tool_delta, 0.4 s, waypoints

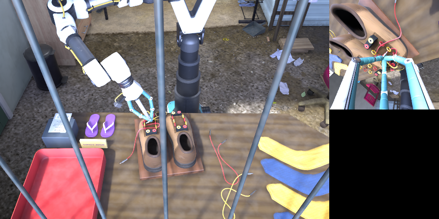R -79 907 820, 38 93 -4, -33 18 93, 0, tips 0 -9 199, 5 3 199, -4 3 199. Base. Camera 1835, -1 72 69, 100 2 0

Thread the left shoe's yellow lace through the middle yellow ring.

R512501506501503503499t500506498i491494496m508495496 B500500500
